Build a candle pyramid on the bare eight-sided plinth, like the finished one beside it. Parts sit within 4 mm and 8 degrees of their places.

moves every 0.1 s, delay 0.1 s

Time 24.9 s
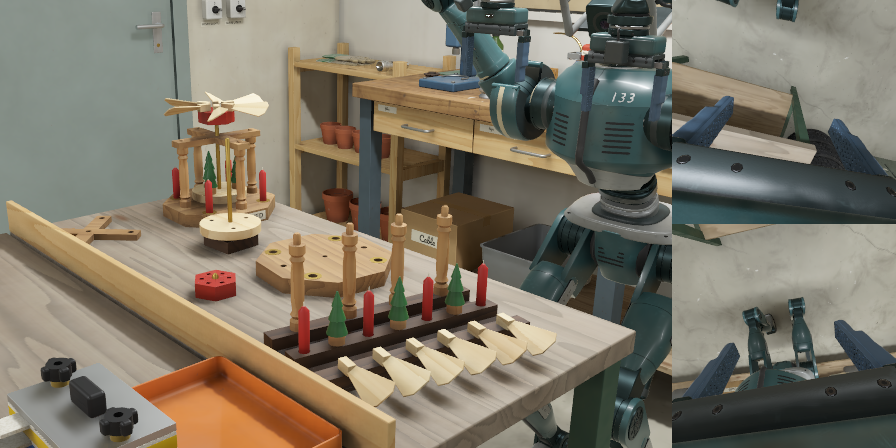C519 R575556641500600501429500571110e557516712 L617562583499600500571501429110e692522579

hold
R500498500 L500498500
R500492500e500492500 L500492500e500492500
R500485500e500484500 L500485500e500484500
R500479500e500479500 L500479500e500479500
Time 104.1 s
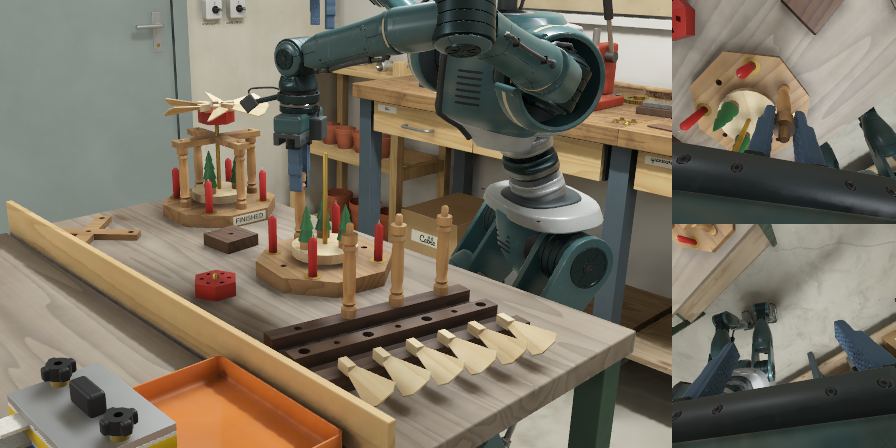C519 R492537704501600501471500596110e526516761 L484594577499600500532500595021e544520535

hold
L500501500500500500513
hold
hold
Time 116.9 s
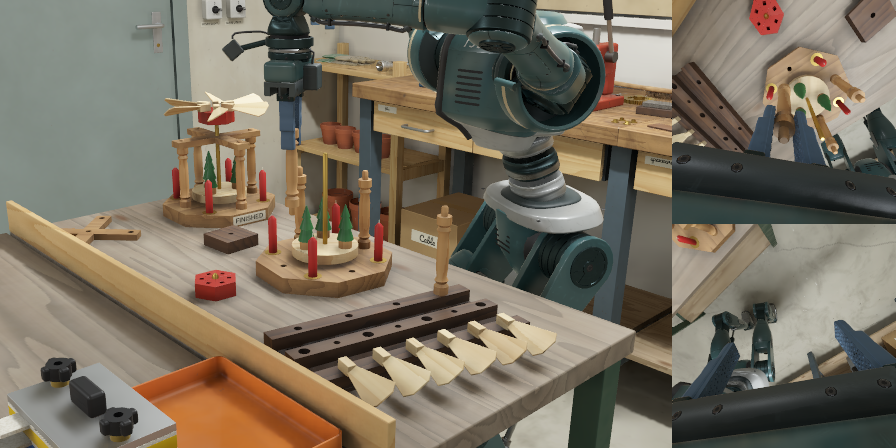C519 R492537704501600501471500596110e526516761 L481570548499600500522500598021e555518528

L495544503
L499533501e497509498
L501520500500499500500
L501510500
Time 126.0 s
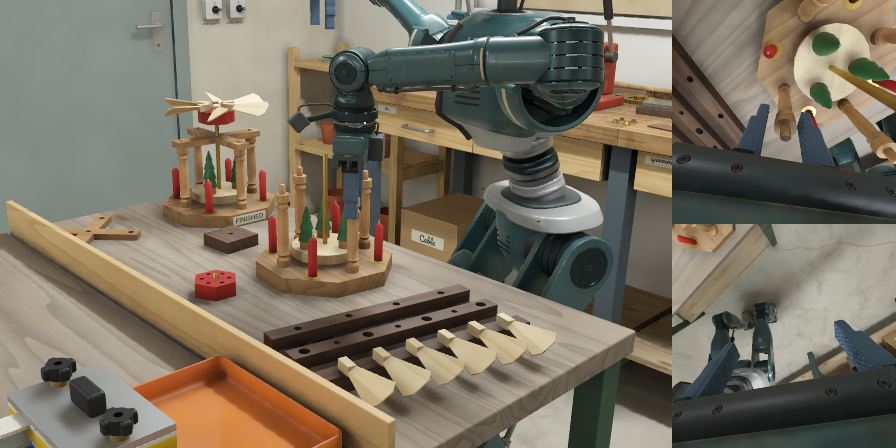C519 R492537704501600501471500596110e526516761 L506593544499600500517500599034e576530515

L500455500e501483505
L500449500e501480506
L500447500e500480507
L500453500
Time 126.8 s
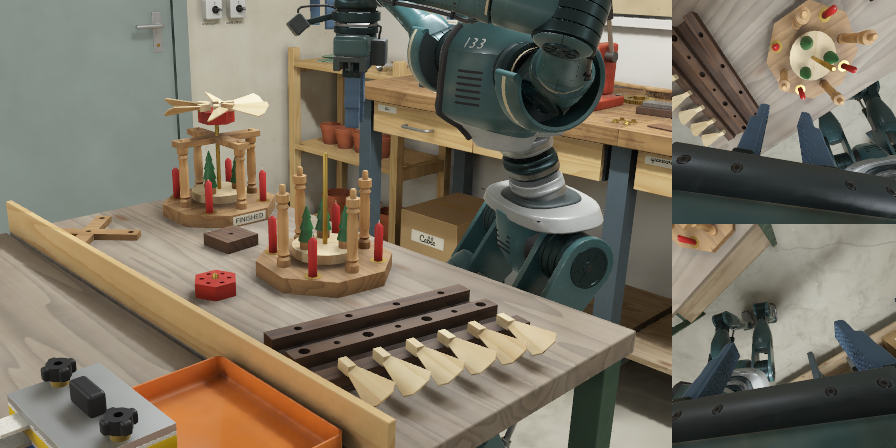C519 R492537704501600501471500596110e526516761 L506558544499600500517500599034e576518519

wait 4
L500501500
hold
hold
hold
B500499499
B503495496
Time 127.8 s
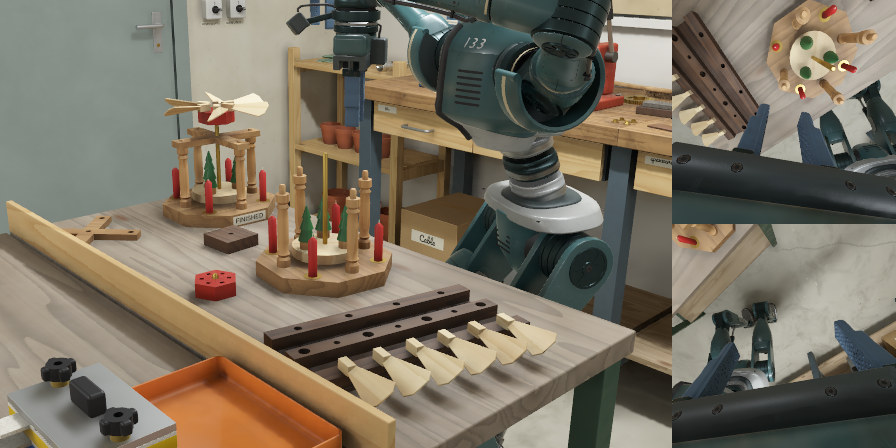C519 R492537704501600501471500596110e526516761 L506558544499600500517500599034e576518519

B507490492
L498500501 B512484487
B515479483
B519475480
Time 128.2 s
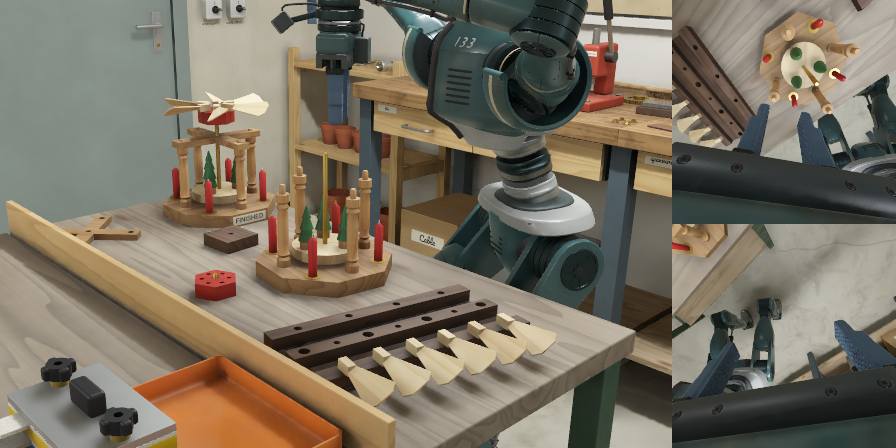C519 R488537712501600501475499597110e524516768 L496558551499600500520500598034e565518525

B521472477
B523468473
B525465471
B526463470
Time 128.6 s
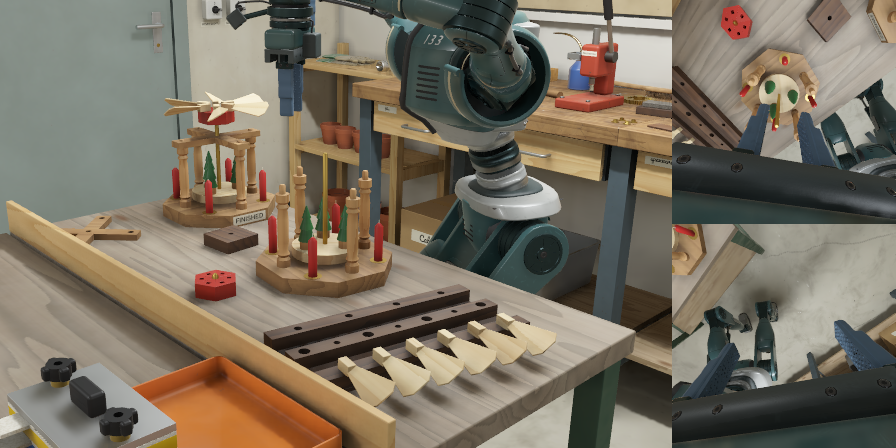C519 R481537727501600501481499598110e522516778 L479558567499600500527500596034e549518533

B527463470
B527463469
B527463469
B526464471
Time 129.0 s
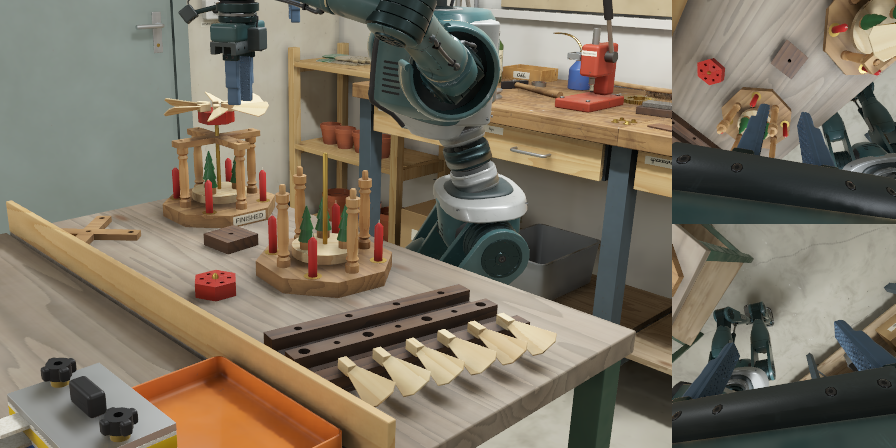C519 R473537749501600501490500600110e518516796 L456558589499600500536500593034e523518550

B524466473
B522469475
B519473477
B516478481
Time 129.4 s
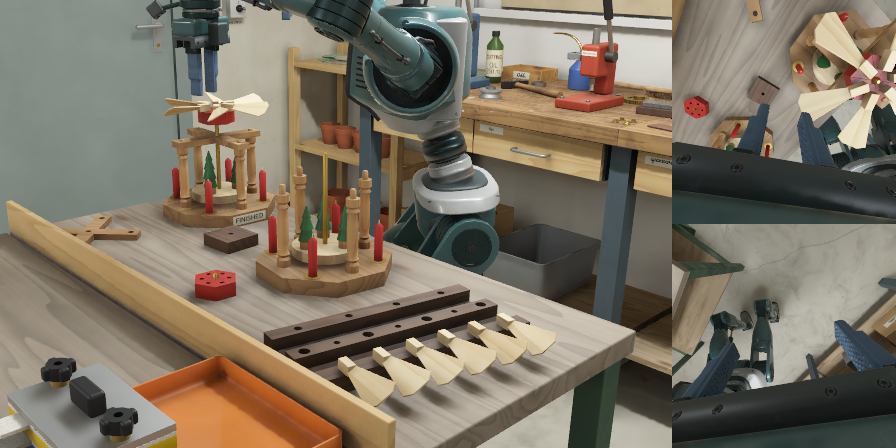C519 R468537771501600500499500600110e517516816 L436558614499600500544500590034e497518570

B513482485
B510487489
B506493494
hold
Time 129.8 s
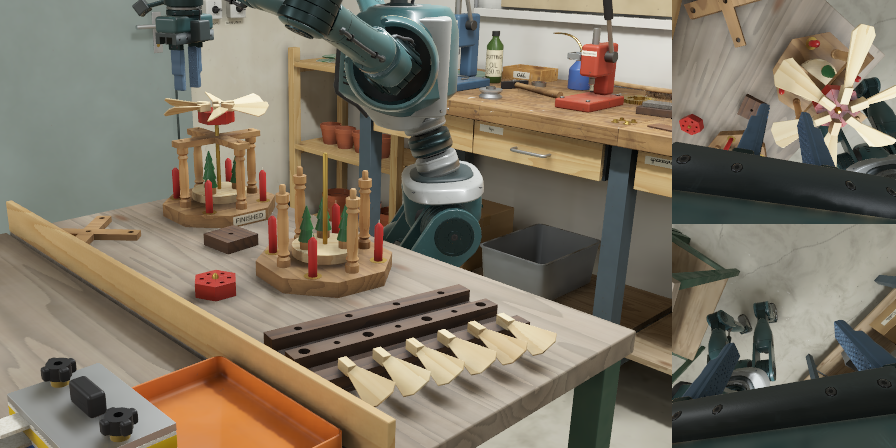C519 R466537780501600500503500600110e517516822 L430558623499600500547500588034e490518577

hold
hold
hold
hold
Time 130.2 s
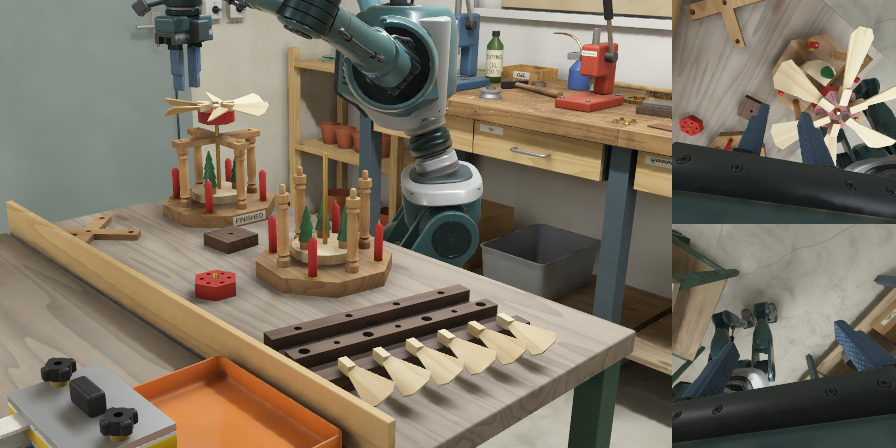C519 R466537779501600500503500600110e517516823 L430558623499600500547500588034e489518578

hold
L490502495500502500500
L478504489500505500500
L465507483500508500500
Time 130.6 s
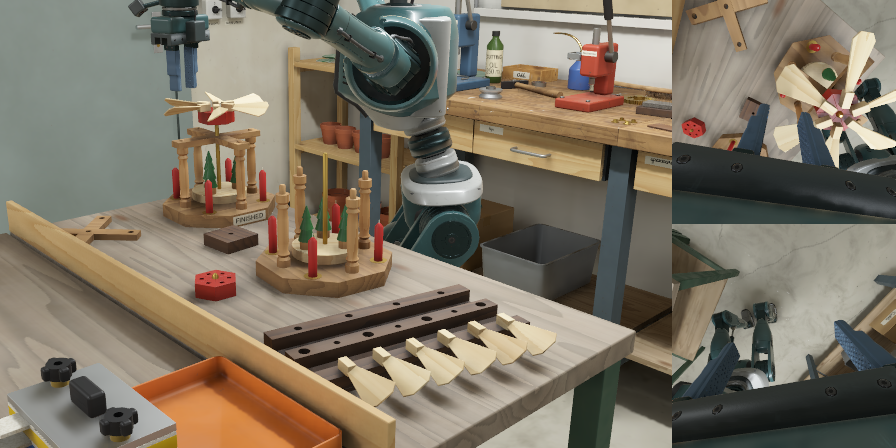C519 R466537779501600500503500600110e517516823 L427559622499600500548500587034e488518578

L455509478500510500540
L448511474500511500540
L444513473500511500539
L445519474499511501500
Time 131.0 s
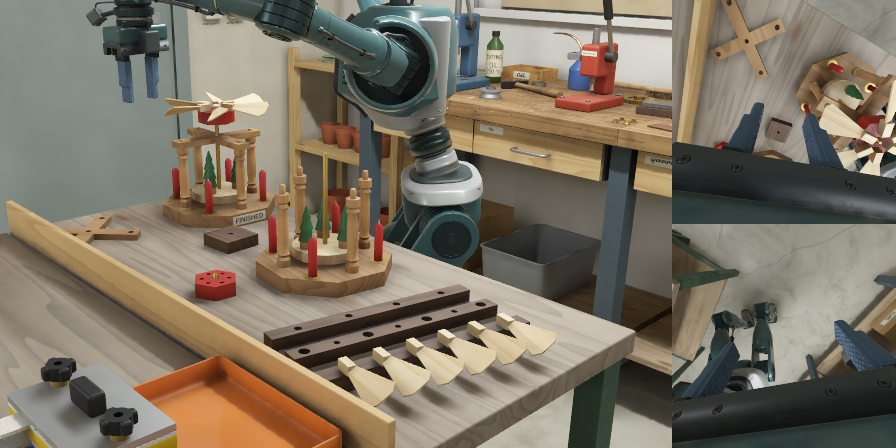C519 R466537779501600500503500600110e517516823 L404564610500600501562499578055e475521587

L450528476499511501500
L460540480499509501500
L470552485500507501500
L482559491500504501500e486526509
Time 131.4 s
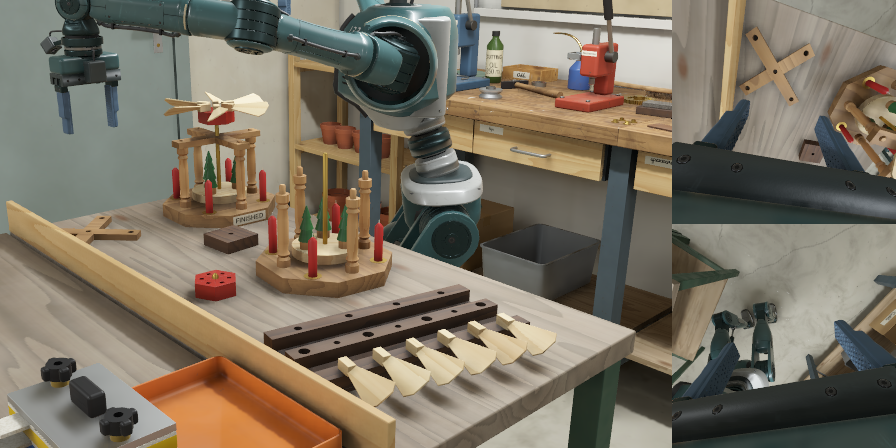C519 R466537779501600500503500600110e517516823 L387580601500600500572500569076e462530598

L491562496
L497561499
L500557500
L500546500
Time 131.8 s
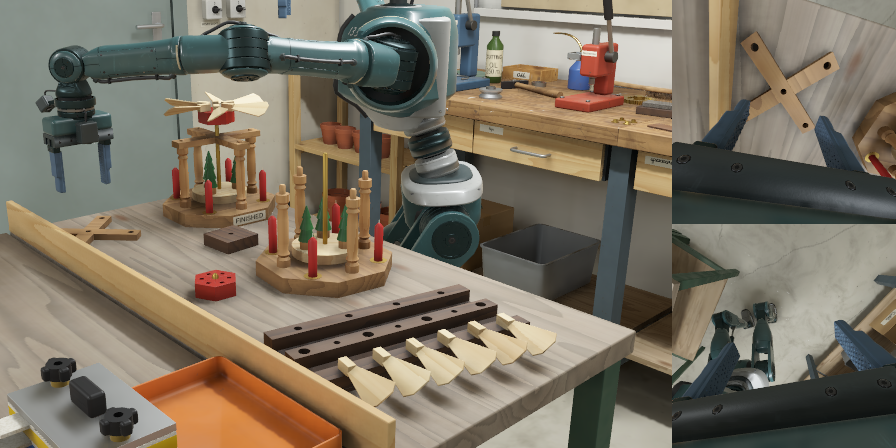C519 R466537779501600500503500600110e517516823 L385606600500600499573501568076e460541598

L500534500
L500520500
L500511500
hold
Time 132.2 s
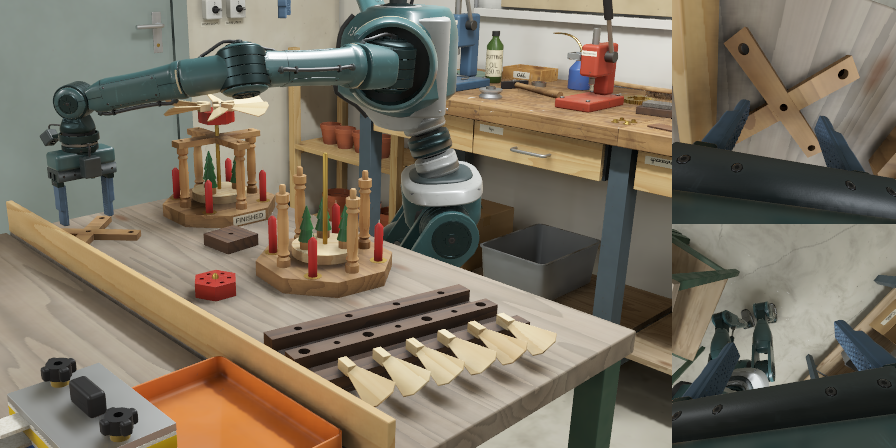C519 R466537779501600500503500600110e517516823 L385616600499600499573501568076e460546598

hold
hold
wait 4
L500507499
L500515499
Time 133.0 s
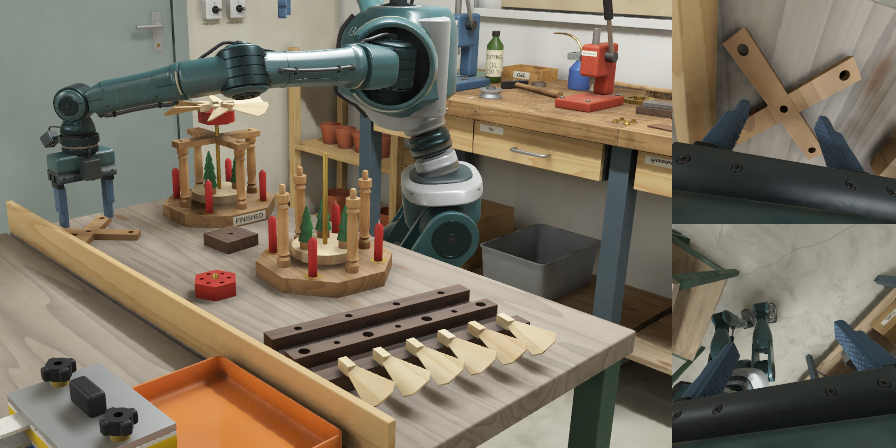C519 R466537779501600500503500600110e517516823 L385617600499600499573501568076e459547599

L500518500
L500514501
L500508500
L500502500499501500460
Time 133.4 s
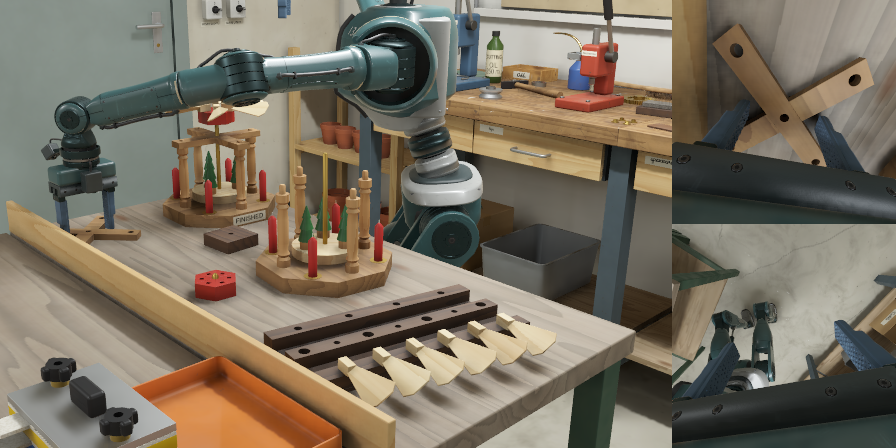C519 R466537779501600500503500600110e517516823 L385623600499600499573501568076e459550600

L500500500500501500460
L500500500500500500460
L501500499500499500460
L500500500500500500490
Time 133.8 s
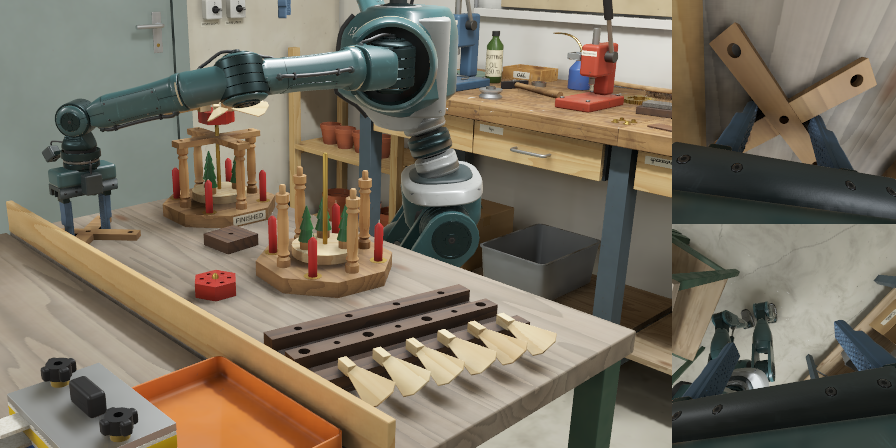C519 R466537779501600500503500600110e517516823 L385623600499600499574501568059e459550600

L500500500500500500490
L500498500500500500490
L502489499
L507478497500499500500
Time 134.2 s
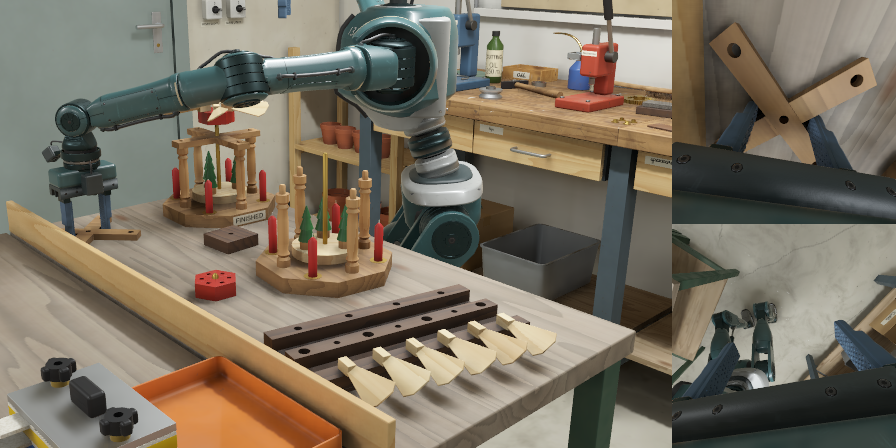C519 R466537779501600500503500600110e517516823 L385623600499600499574501568059e459550600

L521469492500496500500
L537467486500494500500e534471458
L548467482500492500500
L553468481500492499500
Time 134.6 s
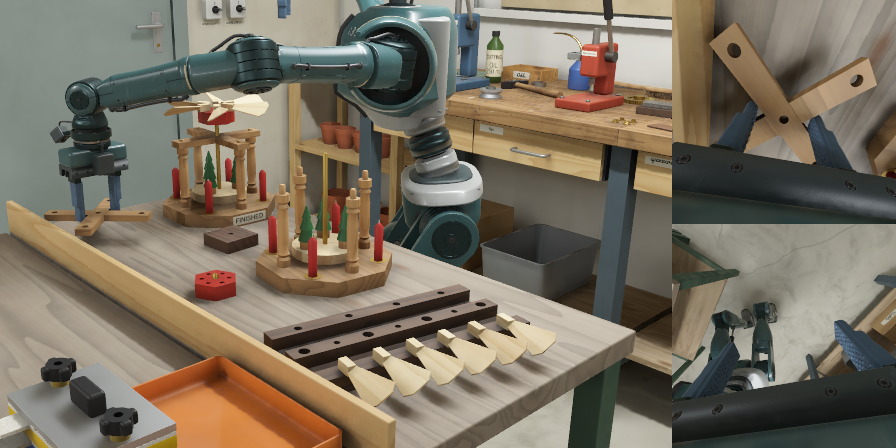C519 R466537779501600500503500600110e517516823 L396610595499600499569502572059e473538583

L554469480501491499500
L554468480501491499500
L554468480500491499500
L554468480500491499500
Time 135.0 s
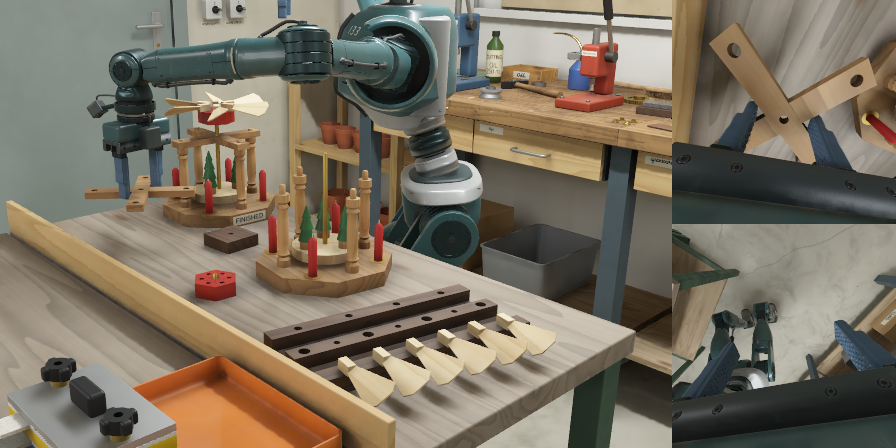C519 R466537779501600500503500600110e517516823 L416598588499600499560501580059e490536571

L554470480500491499500
L555471479500491499500
L557474479500491499500
L556478479500491499500
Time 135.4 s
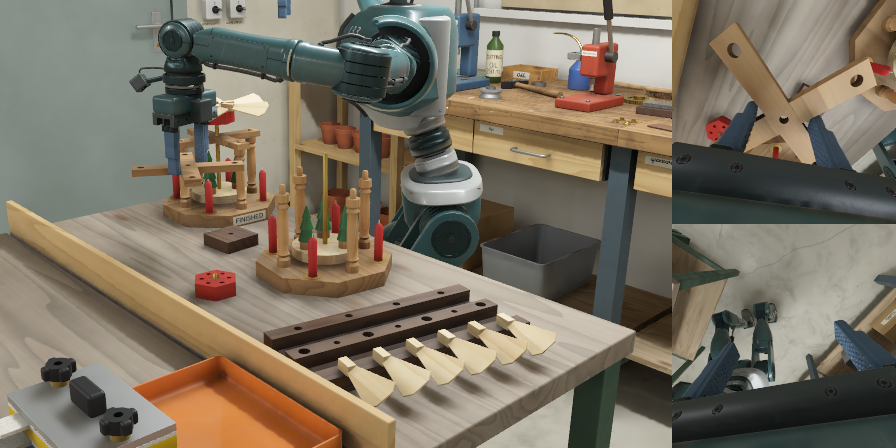C519 R466537779501600500503500600110e517516823 L440585580499600500549501587059e512543563

L544485483500493499500
L530490489500495499500e518519501
L523492491500496499500e516510500
L521493491500496499500e518500500
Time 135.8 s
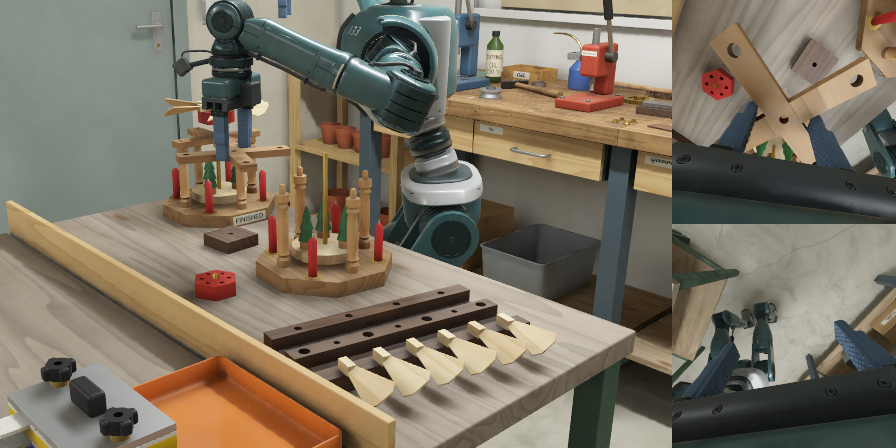C519 R466537779501600500503500600110e517516823 L459578573499600500540500592059e527553562

L523493491500496499500e523493500
L529490490500496500500e530491502
L537487486500494500500e537490505
Re500498500 L542485484500493500500e543487509
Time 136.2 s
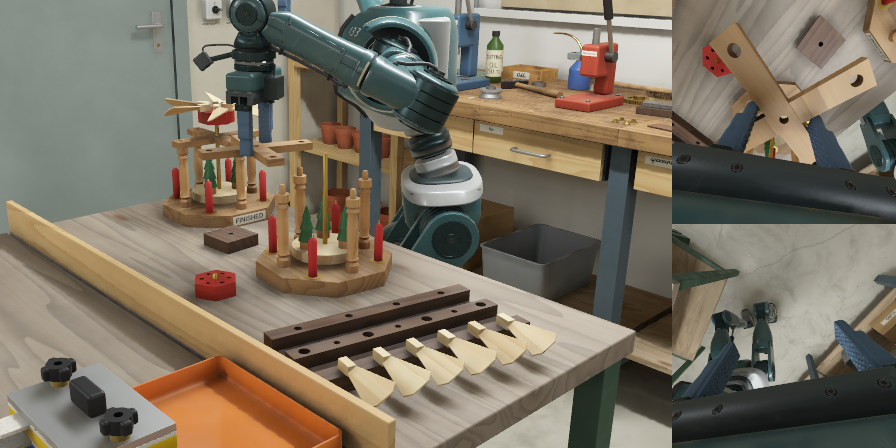C519 R466537779501600500503500600110e517516823 L471574569500600500533500594059e541551563

Re500501500 L547485483500492500500e547485513
Re500502500 L548486482500492500500e548484517
L537492486500494500500e538483517
L524500491500496499500e528486514
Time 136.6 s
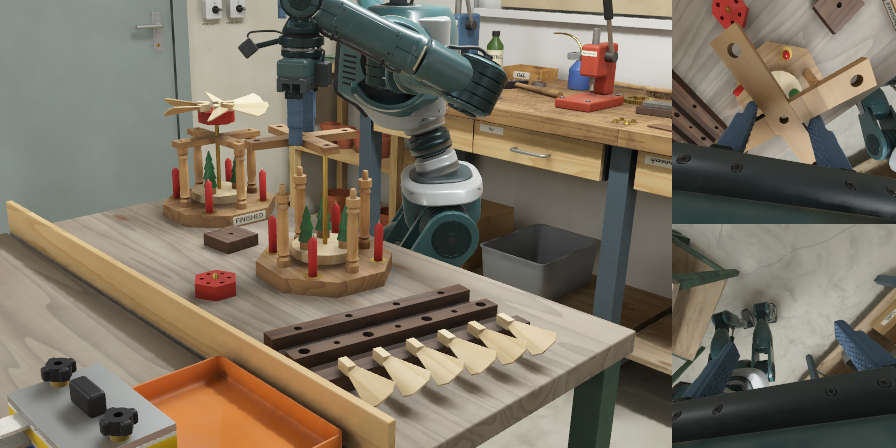C519 R466537779501600500503500600110e517516823 L489568562499600500523500597059e557546568

L511505496e517491509
L503507499e508493505
Le503496502
L500501500
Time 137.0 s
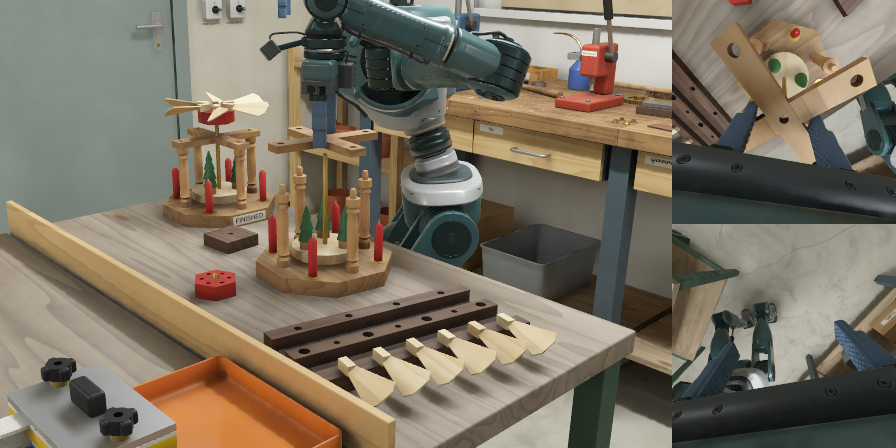C519 R466537779501600500503500600110e517516823 L495570560500600500520500598059e565541572

hold
hold
L500504500
L501508500e506494504
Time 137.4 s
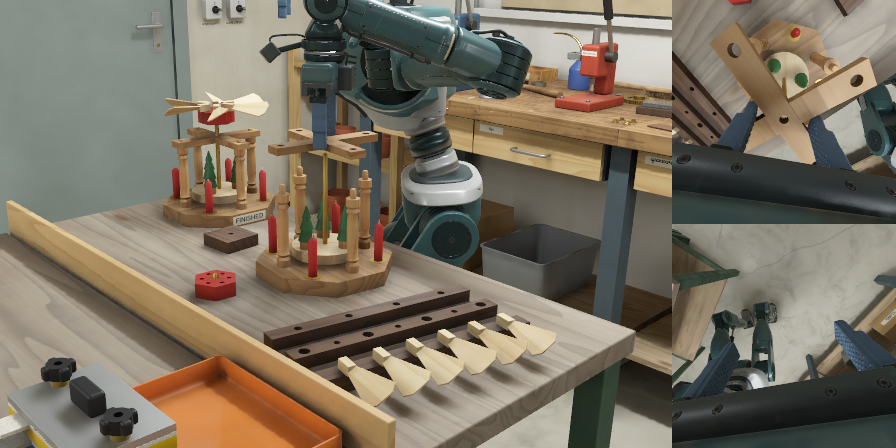C519 R466537779501600500503500600110e517516823 L495570560500600500520500598059e565541572

L501511500e508489506
L500513501e506486506
L499516501e506487506
L500517500e505491505
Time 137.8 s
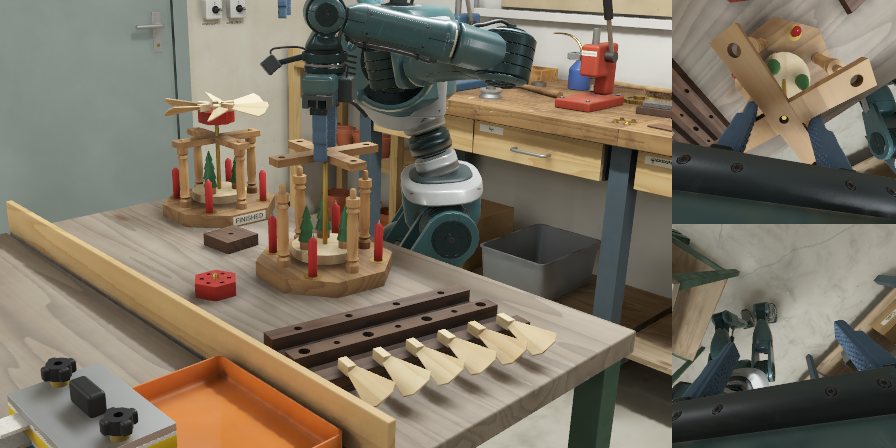C519 R466537779501600500503500600110e517516823 L495575560500600500520500598059e567537574

L501511500e504497503
Le502500501
hold
hold
L500503500
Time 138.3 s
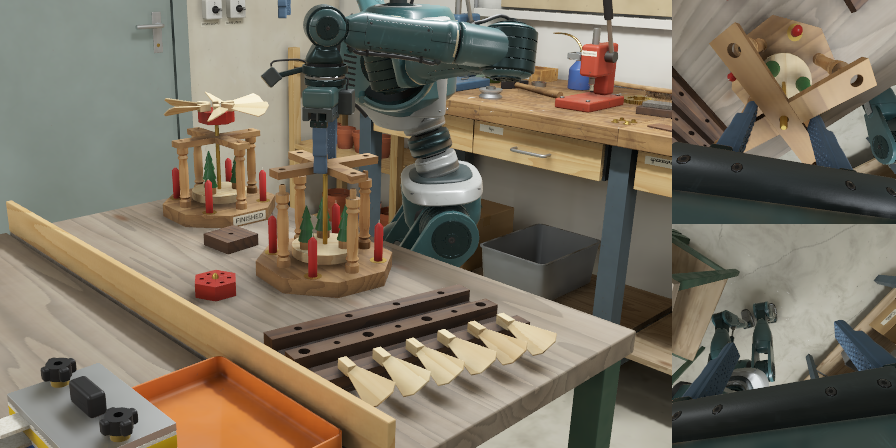C519 R466537779501600500503500600110e517516823 L496579560500600499520501598059e569535576

L499507500
L499510500
L500511500
L500512500
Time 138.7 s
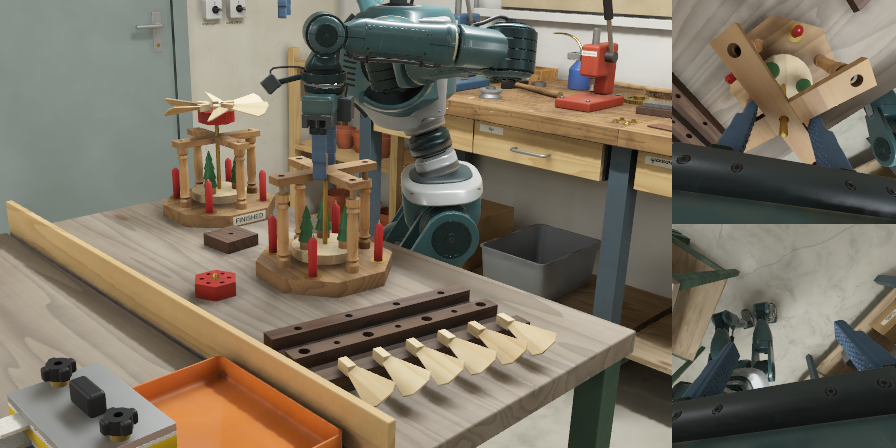C519 R466537779501600500503500600110e517516823 L495583560500600499520500598059e569535576

L500512500
L500507500
hold
L500501500
